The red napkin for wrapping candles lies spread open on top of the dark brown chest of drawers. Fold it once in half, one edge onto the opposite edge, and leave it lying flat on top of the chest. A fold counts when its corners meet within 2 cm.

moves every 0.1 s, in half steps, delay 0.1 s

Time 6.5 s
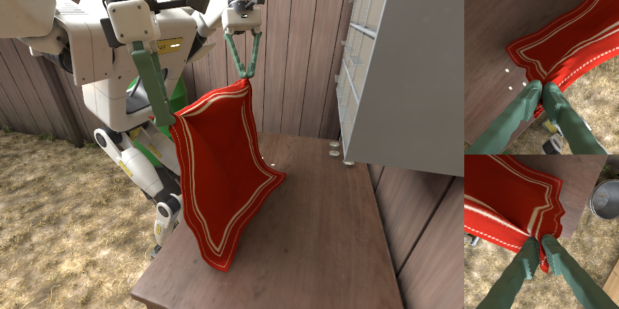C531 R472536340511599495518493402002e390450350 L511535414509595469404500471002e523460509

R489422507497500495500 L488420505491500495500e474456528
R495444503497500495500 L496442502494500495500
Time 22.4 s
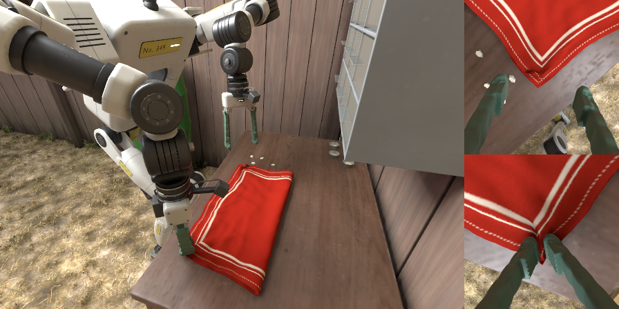C531 R472615334500600500527500404002e412495329 L507592417504599486405500469080e529493492

R499498502
R502488501
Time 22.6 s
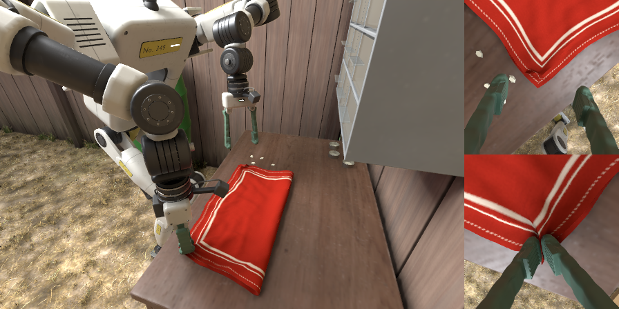C531 R472615334500600500527500404002e412495329 L507592417504599486405500469080e529493492

R504480498
R507474498e500492503
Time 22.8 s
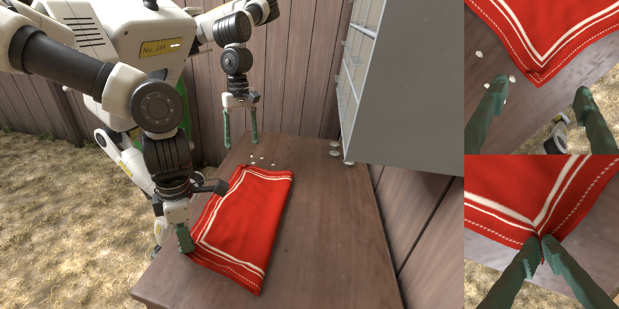C531 R472614334500600500527500404002e411494329 L507592417504599486405500469080e529493492

R508472496e499494502
R505482497
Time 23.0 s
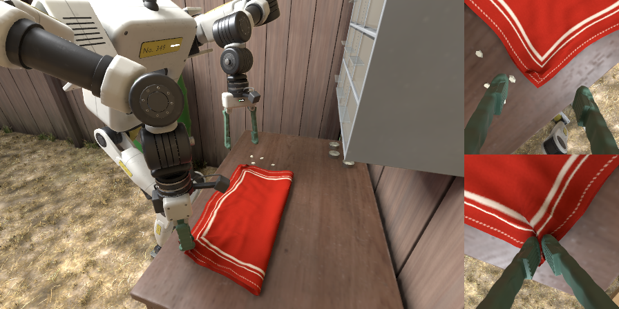C531 R473611334500600500527500404002e411493329 L507592417504599486405500469080e529493492

hold
hold
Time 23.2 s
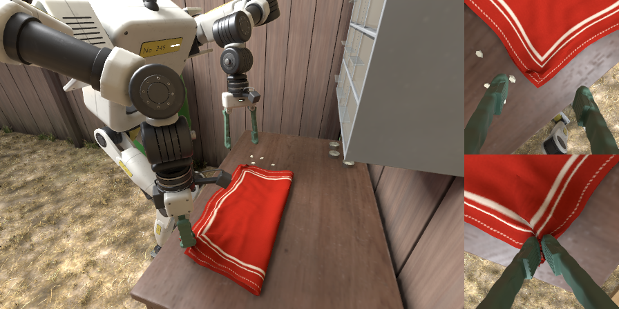C531 R473609334500600500527500404002e411493329 L507592417504599486405500469080e529493492

hold
R504504495505500488500
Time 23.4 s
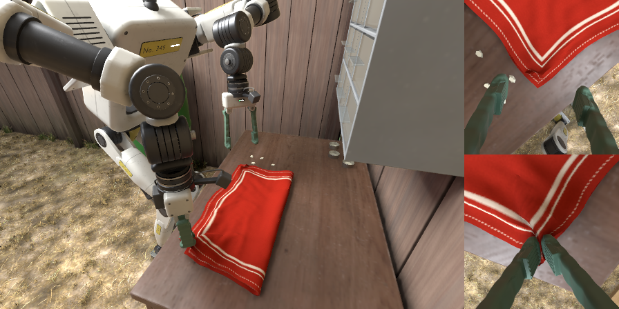C531 R473609334500600500527500404002e411493329 L507592417504599486405500469080e529493492

R508508491508500475500
R506514489508500468500
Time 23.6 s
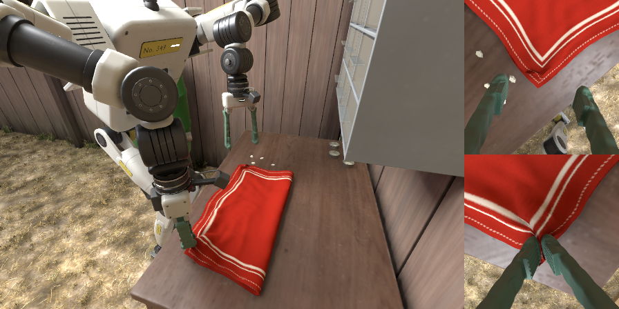C531 R474609333506600502527500404002e408493328 L507592417504599486405500469080e529493492

R505516494508500468500
R504516495509500471500
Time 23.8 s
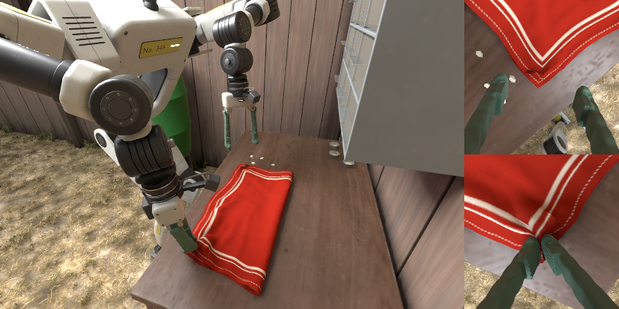C531 R475611332518598505527500404002e399497326 L507592417504599486405500469080e529493492

R504514498509500474514
R501510498504500483500
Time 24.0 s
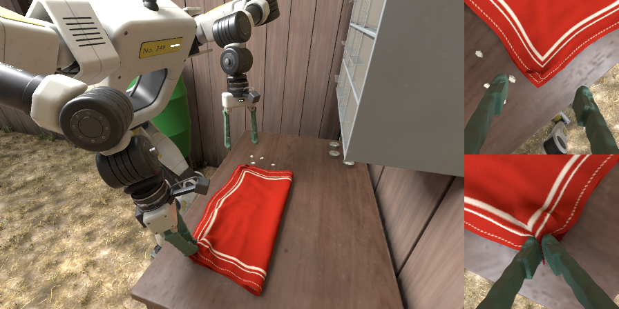C531 R475613332528596508527500404002e390501325 L507592417504599486405500469080e529493492

R500504497501500493530
hold
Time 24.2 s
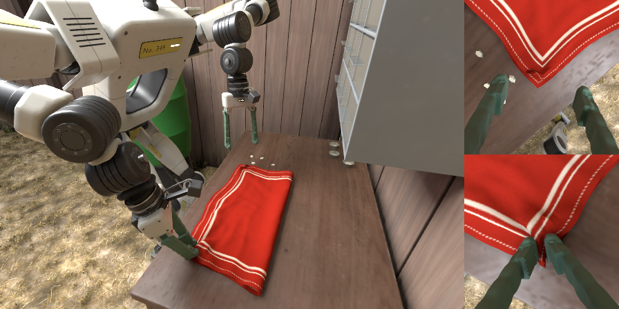C531 R475614332533594509527500404016e385504325 L507592417504599486405500469080e529493492

R500496500500500503520
R500484500499500504500
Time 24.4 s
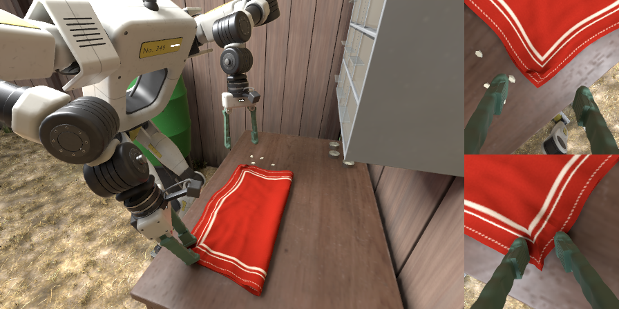C531 R475614331533594509527500404034e384504325 L507592417504599486405500469080e529493492

R500468500498500509526
R499446502495500519500
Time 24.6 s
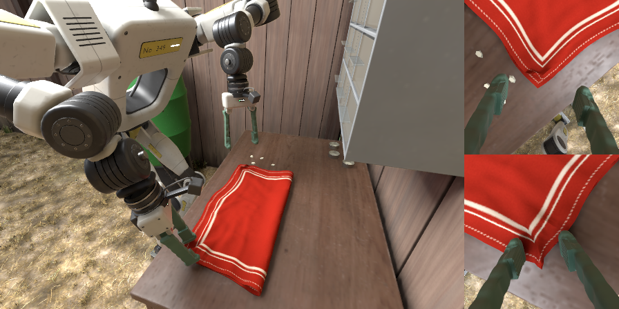C531 R475611331531595509527500404045e385503325 L507592417504599486405500469080e529493492

R499430502493500528531
R499422502491500529500
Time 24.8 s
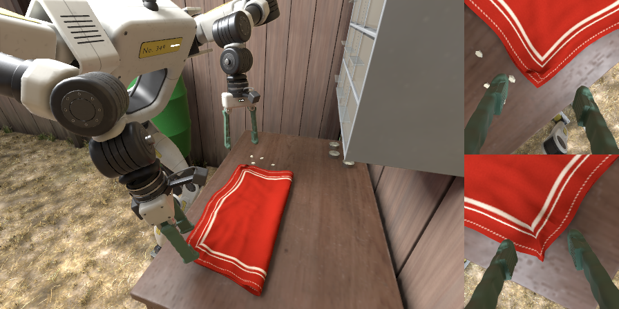C531 R475604331524597507527500404070e388499325 L507592417504599486405500469080e529493492

R499428502491500526500
R497454500496500517500
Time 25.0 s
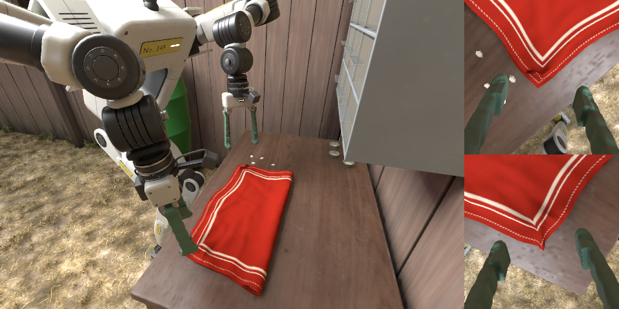C531 R475596332513599503527500404081e395491327 L507592417504599486405500469080e529493492

hold
hold
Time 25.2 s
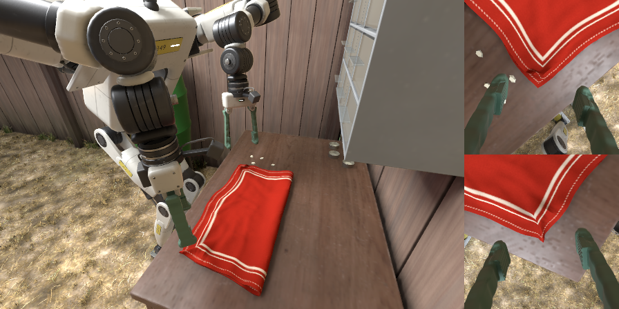C531 R475592332509600502527500404081e400486329 L507592417504599486405500469080e529493492

hold
hold
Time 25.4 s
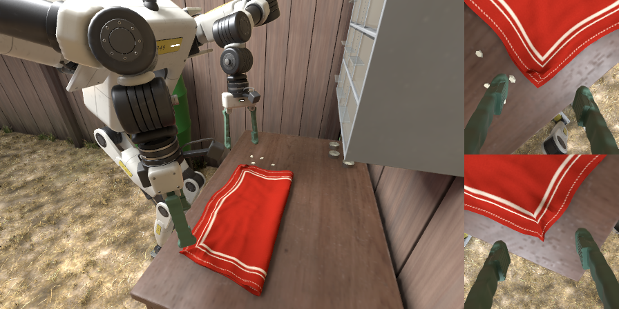C531 R475592332508600503527500404081e400486329 L507592417504599486405500469080e529493492

hold
hold
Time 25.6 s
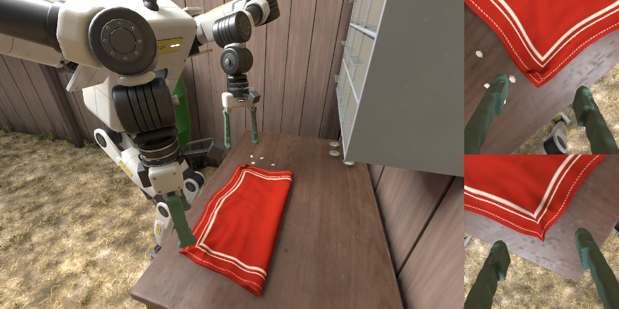C531 R475592332508600503527500404081e401486329 L507592417504599486405500469080e529493492

R500500500
hold
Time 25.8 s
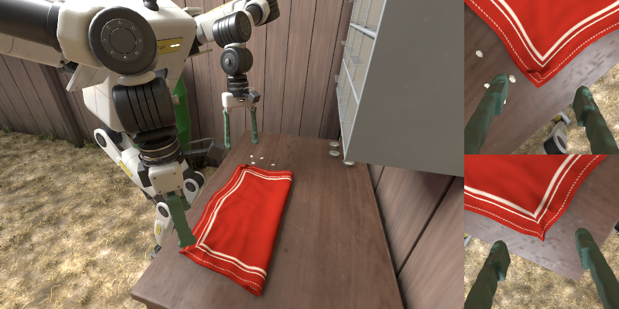C531 R475592332508600503527500404081e401486329 L507592417504599486405500469080e529493492

hold
hold
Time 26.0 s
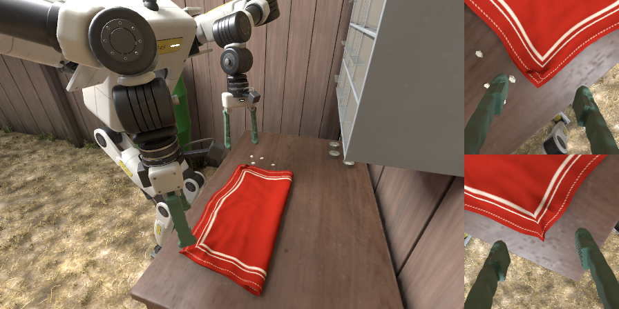C531 R475592332508600503527500404081e401486329 L507592417504599486405500469080e529493492

hold
hold
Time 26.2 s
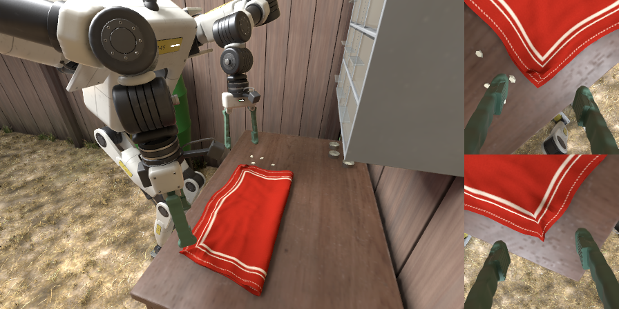C531 R475592332508600503527500404081e401486329 L507592417504599486405500469080e529493492

hold
hold
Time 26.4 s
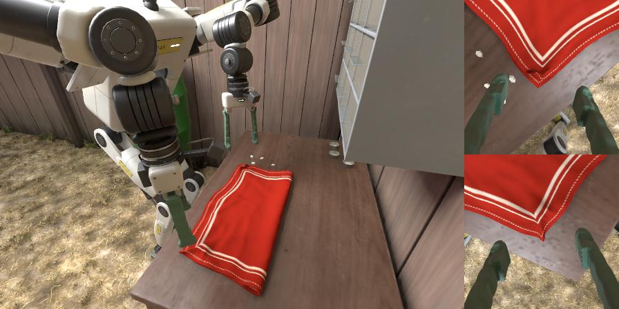C531 R475592332508600503527500404081e401486329 L507592417504599486405500469080e529493492

done
